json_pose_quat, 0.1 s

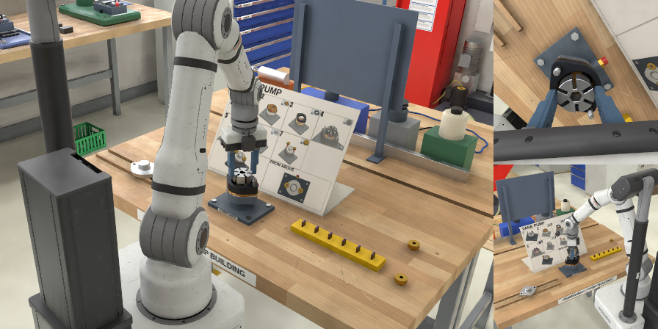R 440 205 966, 0 0 -100, 91 -41 0, 51. Base. Camera -474 -720 1675, 63 62 -47, 72 -70 3
{"arm": {"position": [0.440, 0.205, 0.966], "rotation": [0.002, -0.840, -0.543, 0.000], "gripper": 0.051}, "base": [0.000, 0.000, 0.000]}

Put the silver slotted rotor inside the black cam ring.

{"arm": {"position": [0.441, 0.205, 0.962], "gripper": 0.041}}
